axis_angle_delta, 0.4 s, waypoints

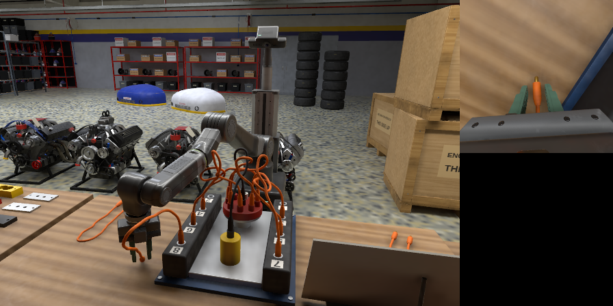R 759 -245 32, -7 -4 -100, -54 84 0, 31. Base. Camera 1448 170 577, -93 -21 -29, -22 98 1

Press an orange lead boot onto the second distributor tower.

position: 0.2 0.1 -0.5; rotation: -0.28 -0.96 0.07 0.2; gripper: 0.0
